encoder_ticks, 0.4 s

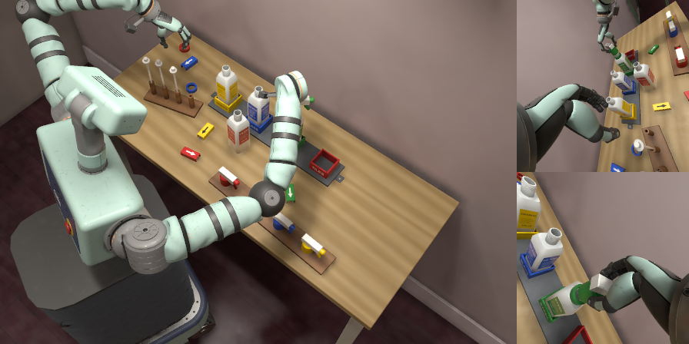R joints 93 28 -42 67 91 -94 39, 654 -1 219, 2 -3 -100, 77 64 -1, 28, tips 13 19 104, 20 60 105, 5 59 105. L joints 56 115 -18 120 139 -74 28, 427 308 306, 0 0 -100, -87 50 0, 40, tips 12 -13 105, 20 -66 105, 6 -66 105. Torso joints 179. Base. Camera 75 -755 1385, 27 45 -85, 86 -51 0
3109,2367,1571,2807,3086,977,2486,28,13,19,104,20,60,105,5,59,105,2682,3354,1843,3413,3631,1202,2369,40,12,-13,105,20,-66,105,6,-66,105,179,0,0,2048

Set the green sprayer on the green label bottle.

3094,2366,1565,2816,3070,989,2490,13,14,35,100,19,51,103,5,51,103,2682,3354,1842,3413,3631,1202,2369,40,12,-13,105,20,-65,106,6,-66,105,179,0,0,2048
